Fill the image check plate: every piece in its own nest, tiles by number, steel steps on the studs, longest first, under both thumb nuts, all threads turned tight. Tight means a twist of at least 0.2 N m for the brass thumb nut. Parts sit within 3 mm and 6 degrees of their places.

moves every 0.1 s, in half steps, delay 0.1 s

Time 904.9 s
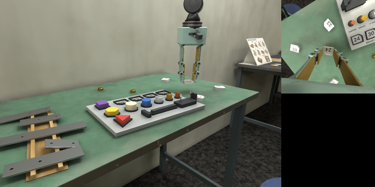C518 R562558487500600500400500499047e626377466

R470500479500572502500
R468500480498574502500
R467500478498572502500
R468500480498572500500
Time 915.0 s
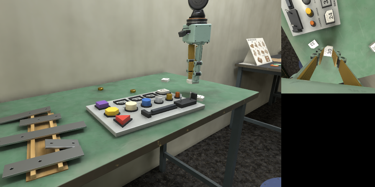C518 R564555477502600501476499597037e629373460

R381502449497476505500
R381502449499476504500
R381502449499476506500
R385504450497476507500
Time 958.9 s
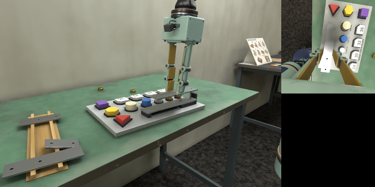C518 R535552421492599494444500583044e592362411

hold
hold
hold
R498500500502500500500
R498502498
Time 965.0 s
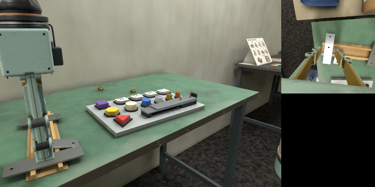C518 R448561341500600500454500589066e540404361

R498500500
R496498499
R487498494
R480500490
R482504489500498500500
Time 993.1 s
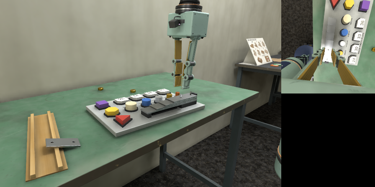C518 R543548426497600497445500583031e597359410

R521516512
R509522506
R503516504
R502508502
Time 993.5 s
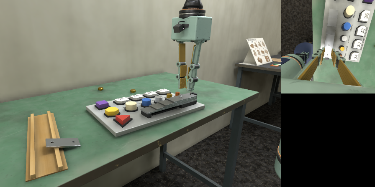C518 R547552429499600499444500583031e596360413

hold
R500502500
hold
hold
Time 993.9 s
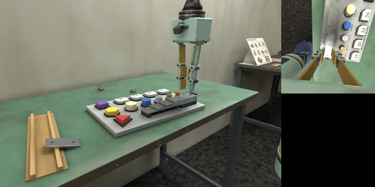C518 R547552429500600500444500583031e595361413

R500500500500500500537
hold
hold
hold
hold
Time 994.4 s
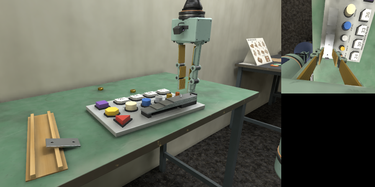C518 R547552429500600500444500583047e595361413

hold
hold
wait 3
R498492500
R496484503
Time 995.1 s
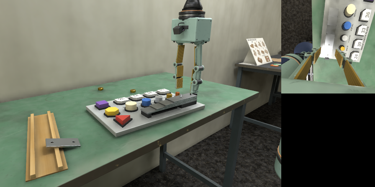C518 R547552429500600500444500583068e595361413

R486484515
R469490532
R447496553
R430498572
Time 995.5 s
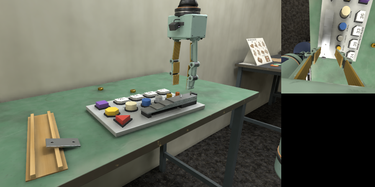C518 R543549434500600499444500583068e596360414

R416500585
R411500592502500500500
R406500595
R404502597
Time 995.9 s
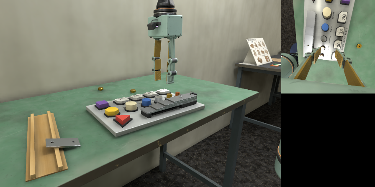C518 R525549452501600498444502583068e587367423

R404502597
R406504595
R413508590
R423518580
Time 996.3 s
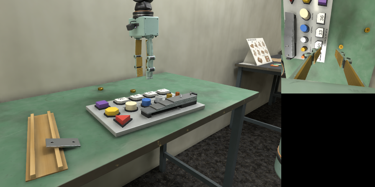C518 R505549472502600498444503583068e576377435

R444538557
R464556535
R481554518
R491542508
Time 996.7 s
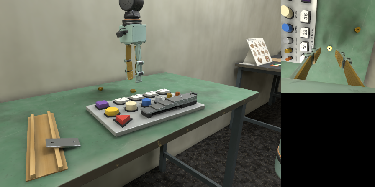C518 R494558483502600498444503583068e566388444

R496524501
R500512498
R500504500
R500502500
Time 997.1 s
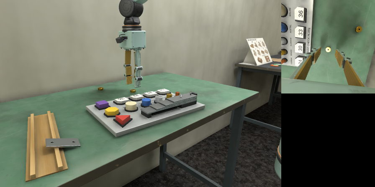C518 R493562484501600500444501583068e563391445

hold
hold
hold
hold
R500504500500500500473
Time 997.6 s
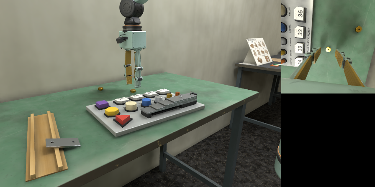C518 R493563484500600500444500583068e563391445

R500512500
R500524498
R500534498
R498532500
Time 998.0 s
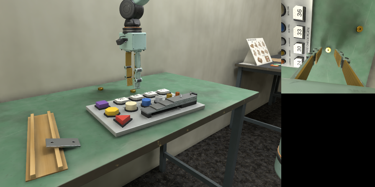C518 R493565484500600500444500583052e562393446

R500524500
R500512500
R500506500
hold
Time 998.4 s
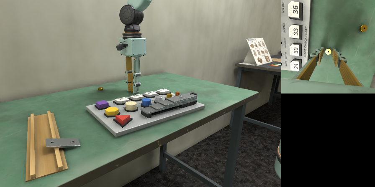C518 R493570484500600500444500583041e559396447

hold
hold
R500500500500500500473
hold
hold
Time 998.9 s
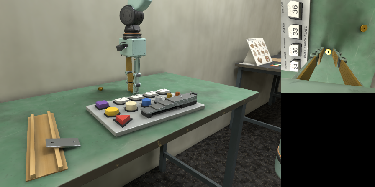C518 R493571484500600500444500583041e559396447

hold
hold
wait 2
R500498500
R502488498
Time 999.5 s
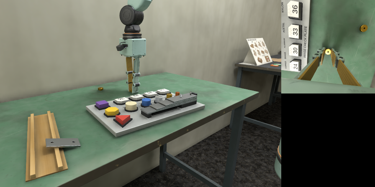C518 R493571484500600500444500583027e559396447

R505470495
R515450483500498500500
R532432463500494500500
R548426440500492498500
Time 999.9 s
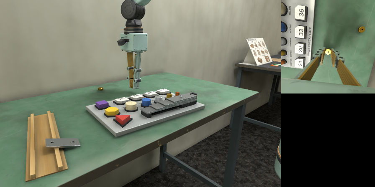C518 R495563481499600500443500582027e563391444

R565428423500490498500
R573446411497490496500
R580466404497488496500
R581484401497488494500
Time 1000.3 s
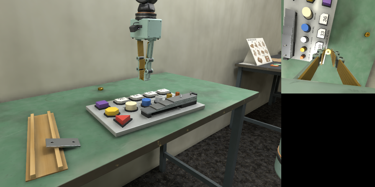C518 R509550464498600502437497578027e577375432

R583494401495486495500
R582498403495486495500
R582500403495488495500
R576500406497488494500
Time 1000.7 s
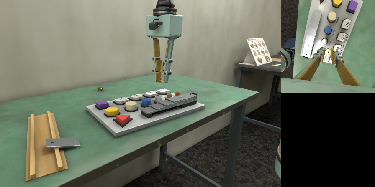C518 R527548443498600502430498571027e587366420

R570500418497488496500
R555504437495492497500
R535506459495496497500
R518512478495498495500
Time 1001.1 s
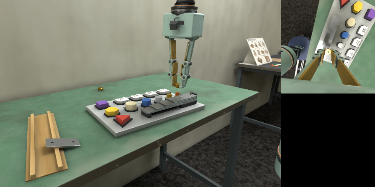C518 R540548428498600502425497566027e595360410

R508518488
R503518495498498498500
R502512498
R502504500
